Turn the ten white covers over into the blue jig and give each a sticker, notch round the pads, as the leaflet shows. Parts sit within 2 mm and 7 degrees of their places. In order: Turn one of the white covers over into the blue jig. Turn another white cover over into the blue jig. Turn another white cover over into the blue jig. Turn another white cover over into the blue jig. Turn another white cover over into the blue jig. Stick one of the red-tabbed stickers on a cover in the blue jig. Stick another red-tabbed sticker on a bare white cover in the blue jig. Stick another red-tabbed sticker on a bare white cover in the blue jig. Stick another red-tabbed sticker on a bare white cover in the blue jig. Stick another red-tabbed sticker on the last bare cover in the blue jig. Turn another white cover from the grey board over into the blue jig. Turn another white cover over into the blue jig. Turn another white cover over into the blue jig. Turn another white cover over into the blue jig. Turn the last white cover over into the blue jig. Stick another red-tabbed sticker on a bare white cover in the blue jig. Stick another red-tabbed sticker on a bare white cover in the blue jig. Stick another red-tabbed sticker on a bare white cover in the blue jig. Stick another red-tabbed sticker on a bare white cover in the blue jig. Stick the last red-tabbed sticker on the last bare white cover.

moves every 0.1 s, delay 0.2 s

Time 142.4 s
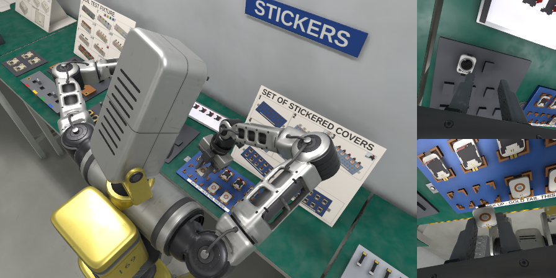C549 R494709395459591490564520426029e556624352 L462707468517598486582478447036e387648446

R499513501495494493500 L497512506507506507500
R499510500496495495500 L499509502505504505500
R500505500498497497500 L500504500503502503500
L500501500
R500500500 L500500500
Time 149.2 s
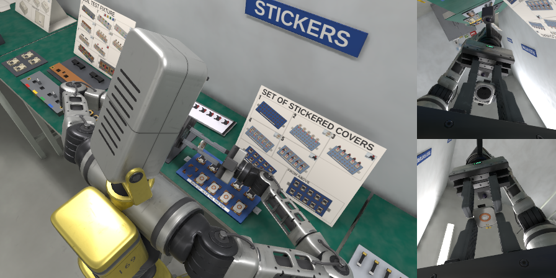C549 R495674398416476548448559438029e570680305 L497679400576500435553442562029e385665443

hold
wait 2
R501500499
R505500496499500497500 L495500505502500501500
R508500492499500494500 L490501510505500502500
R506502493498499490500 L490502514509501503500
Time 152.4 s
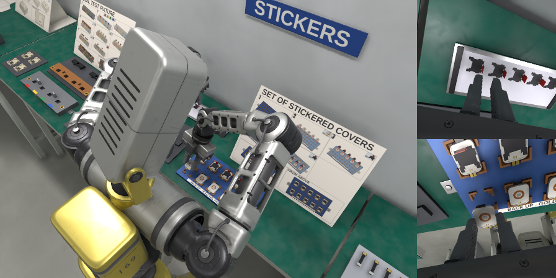C549 R482713405469593481571509430029e541626366 L488714489508599493582490444014e424648452

R499506500498498497500
R500502500
R500500500500500500500 L500500500500500500500
hold
R500501500 L500501499
R500504500 L500504499
R500507500 L500508500
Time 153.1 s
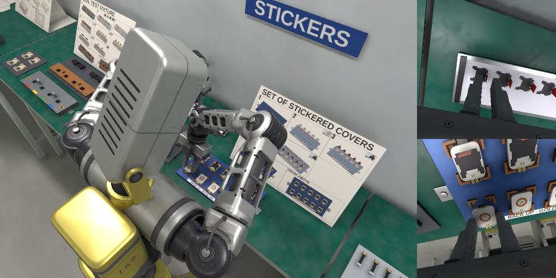C549 R482717405478594474575500434029e534629371 L488717491500600500580500440014e429648452

R500507500e504508500 L500509500
R500506500e506509499 L500509499
R500504500e504508500 L500507500
R500503500e501503500 L500504500
L500502500
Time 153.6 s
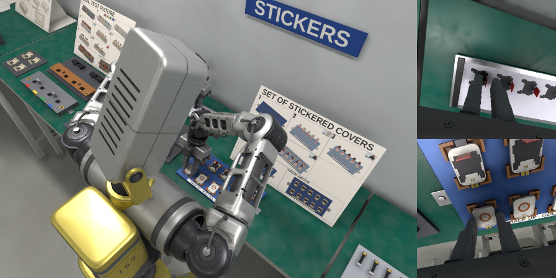C549 R482721405477594474575500434029e535632371 L488720490500600500580500440014e429650452

hold
hold
R500501500500500500507 L500500500500500500486
hold
hold
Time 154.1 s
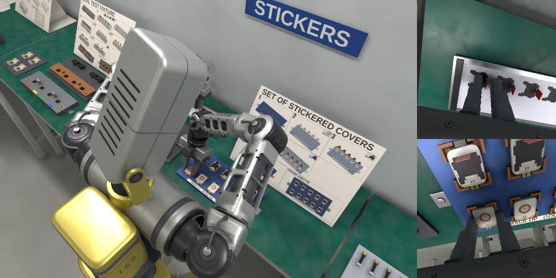C549 R482721405477594474575500434029e535633371 L488722491500600500580500440014e429651452

hold
R500498500 L500498500
R501491499501500501500 L500493499500498500500
R504483496501501503500 L500486497500494500500
R512479489501502504500 L500485491500490500500
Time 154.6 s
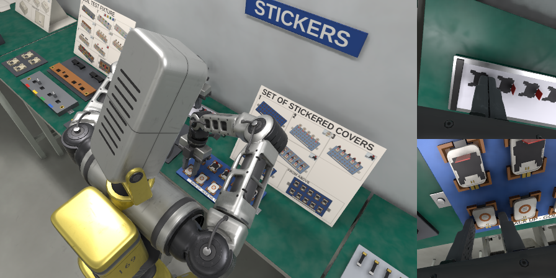C549 R482721405477594475575500434036e535633371 L488722490500600500580500440000e429651452

R521480483502503505503 L499487485500486500500
R528481478502503506500 L499488477500483500500
R532482474501503506500 L499489469499481500500e486488501
R533484473501502506500 L498491463499481500500e484487500
R534485473501502505500e531493458 L498492460500481500500
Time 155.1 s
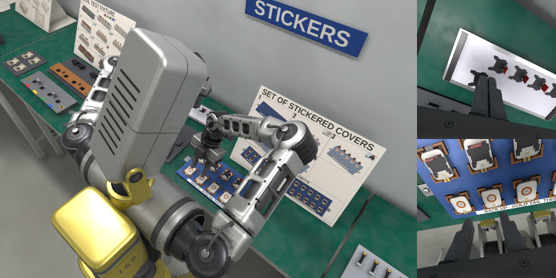C549 R493710396468592479572510431039e549627360 L488714482500600500592500462000e424646452

R534486473501502505500e528495456 L498493458500481500500
R534487472501502505500e525497454 L498494456499481500500
R534488471500502505500e522500452 L498496454499481500500
R534488472500502505500e518503452 L498496454499481500500
R535488472501502504500e514505452 L498497454499481500500
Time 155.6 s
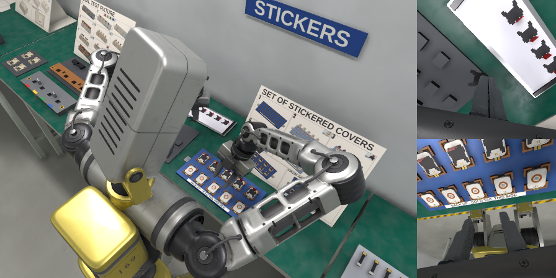C549 R511702381457589483567519428039e566623336 L487710459500600500600500497000e417640452

R535488472500502504500e511506451 L499499454499481500500
R534488472500502505500e507507454 L499500453499482501500
R534489472500502505500e506515453 L498501455499481501500
R535490472501502505500e503519456 L498503457500481500500
R536490472501502505500e499516459 L498505459500481500500
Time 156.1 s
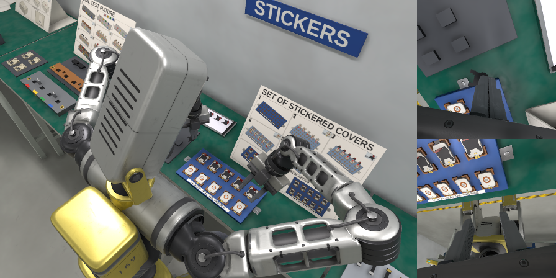C549 R530695366448585487562526426039e573626308 L486709433500600500595500532000e418637452

R535489473500502505500 L499506462499481500500
R534490473500503505500 L499508466499481500500
R531492476500503506500 L499511474500483500500
R526493480500502506500 L499512481500485500500
R519495486500502505500 L499510489499488500500
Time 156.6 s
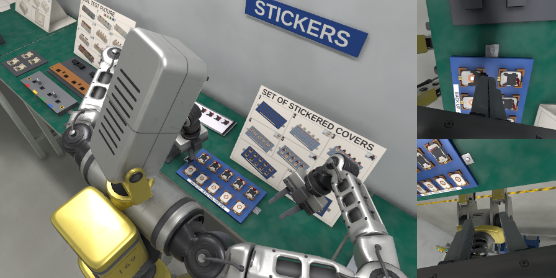C549 R549690350439579492555534423039e573635286 L485712412500600500578500563000e427637451

R512497491501502504500 L500509495499491500500
R506499495 L500505498
hold
hold
hold
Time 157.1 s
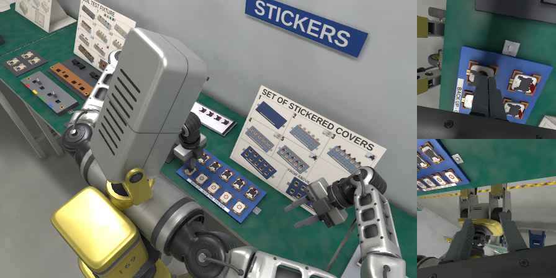C549 R557688344433574495550539423039e571639279 L485717408500600500566500575000e431639451

L500505502
L501508503
L501507502
L500505500
L500504500
L500504500
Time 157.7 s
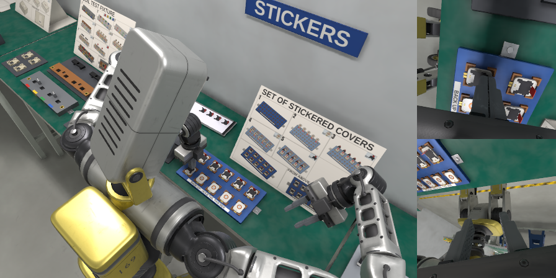C549 R557688344433574495550539422039e571639279 L485719409500600500566500575000e431641451

hold
L500502500500500500514
hold
hold
hold
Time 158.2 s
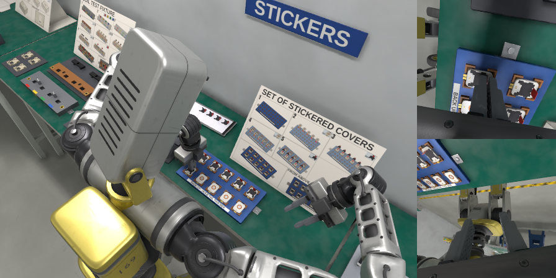C549 R557688344434575495550539422039e571639279 L485720409500600500566500575014e431642451

L500498500
L500491500500501500500
L500484501500503499500
L501484507500509499500
L502488513500514500500
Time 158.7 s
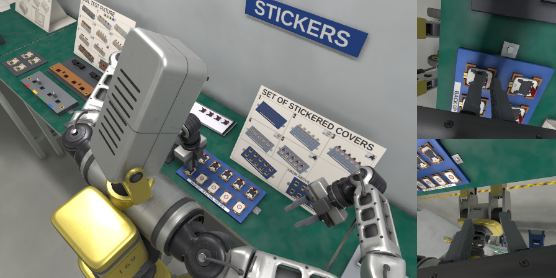C549 R557688344433574495550539422039e571639279 L485718409500600500567500574014e431641451

L504491521500517501500
L504492527501519500500
L504494532500519500500e486495501
L505495537500519500500
L506496540500519500500
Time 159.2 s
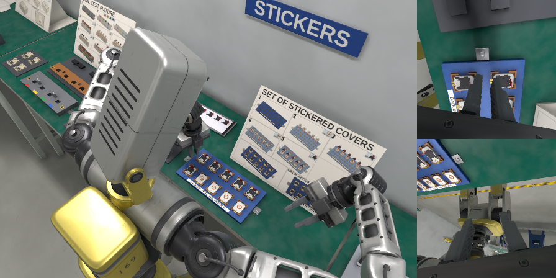C549 R557688344433574495550539422039e571639279 L487712419501600500586500551014e425638451

L506497541501519500500
L506498542501519500500
L506499542501519500500
L507500543500519500500
L507501543500519500500
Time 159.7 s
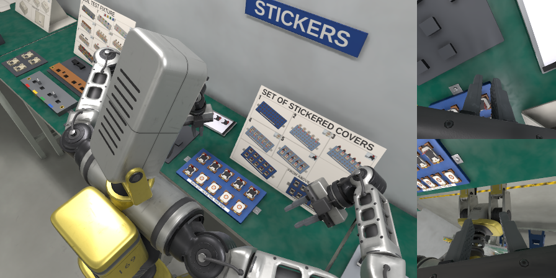C549 R557688344434575495550539422039e571639279 L490710442500600500598500518014e420638452

L506502542501519500500
L506502542501519500500
L506503540501519500500
L506505538501520500500
L506506535500520500500
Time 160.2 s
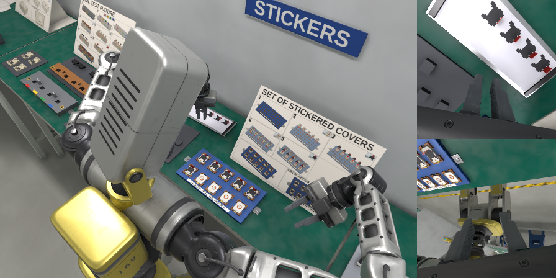C549 R557688344434575495550539422039e571639279 L493711466500600500598500482014e423642452

L505507532500519500500
L504508525501517500500
L503508517501515499500
L502507510501512499500
L501506505501509500500
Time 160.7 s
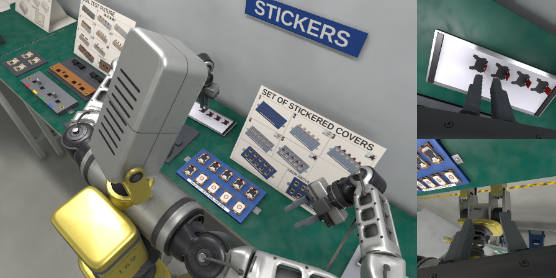C549 R557688345434575495550539422039e571639279 L496715482500600499586500449014e432647451

hold
L500501501500501500500
hold
hold
L500504500
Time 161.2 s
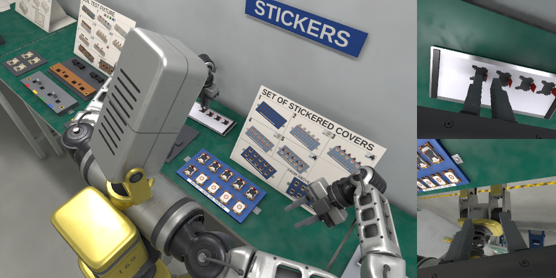C549 R557688344433574495550539422039e571639279 L496717485500600500580500440014e433648451

L500507501
L500509501
L500509500
L499507500
L499504501
